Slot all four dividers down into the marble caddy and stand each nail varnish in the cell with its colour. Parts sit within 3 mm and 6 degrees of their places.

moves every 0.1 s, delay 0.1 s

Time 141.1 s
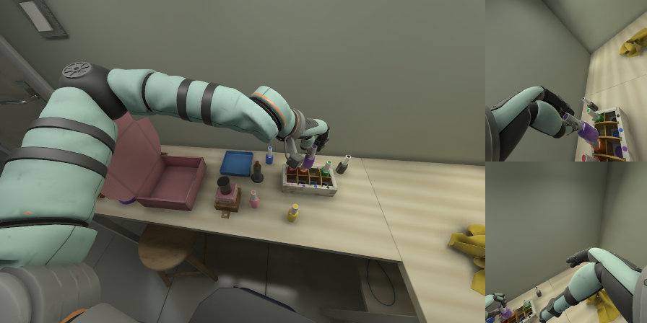C549 R577517266463567565588504546080t513490603i518589604m503590605e625525190 L537578321525596513415528456010t512473605i518451605m503450605e433531317 E519536

L499517498
L499509498
hold
hold
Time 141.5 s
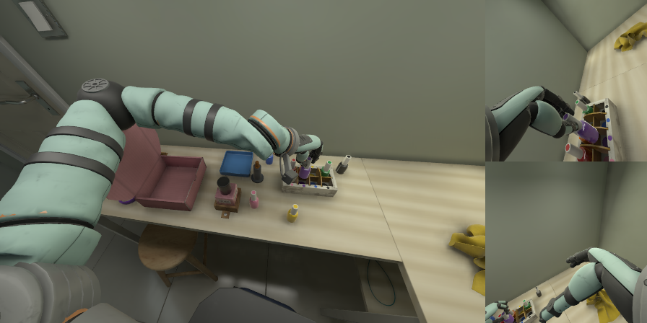C549 R577517266463567565588504546080t513490603i518589604m503590605e624525190 L537585321525596513415528456010t512473605i518451605m503450605e434535318 E519536

hold
hold
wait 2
L500503499499500500500
L501507499498500500500
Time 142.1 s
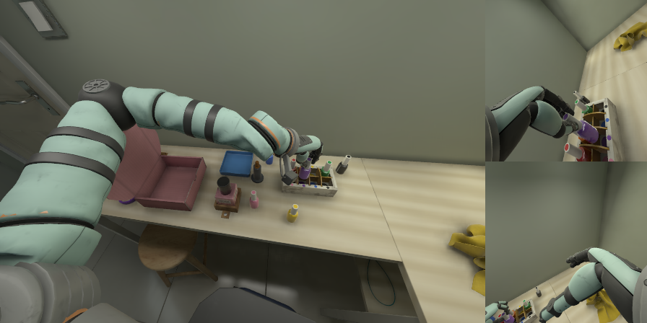C549 R577517266463567565589504546080t513490603i518589604m503590605e624525190 L537585320524596512415527456010t512473605i518451605m503450605e434536318 E519536

L501509499t502495499
L500510500
L499513500
L498515499
